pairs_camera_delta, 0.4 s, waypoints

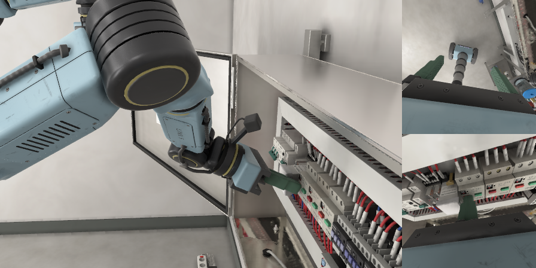R 171 97 681, 90 39 19, 7 30 -95, 0. L -232 -133 844, 1 95 30, 75 20 -63, 110. Camera 1548, 0 -95 -30

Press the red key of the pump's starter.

R: position x=-11 y=+5 z=-8 rotation rx=+0.1 ry=+0.4 rz=-0.7 grip=+1 | L: position x=+5 y=+1 z=+1 rotation rx=+0.0 ry=-0.1 rz=+0.2
